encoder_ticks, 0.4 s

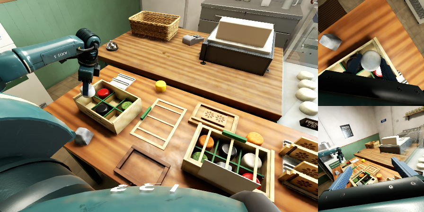R joints -3 38 47 120 -66 79 -36, 379 -343 1208, 63 77 -7, 77 -63 -5, 110. L joints 55 76 -58 85 -111 101 137, 387 560 983, -22 25 -94, 76 65 0, 52. Torso joints 470. Base. Head 30 46. Camera 99 40 1399, 60 35 -72, 50 -87 0
2016,2475,2579,3412,1296,2946,1637,110,2673,2908,1383,3012,785,3197,3605,52,470,0,0,2048,2389,2570

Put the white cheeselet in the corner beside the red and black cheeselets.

2016,2474,2579,3412,1297,2946,1637,110,2628,2900,1367,2991,778,3133,3608,49,470,0,0,2048,2389,2570
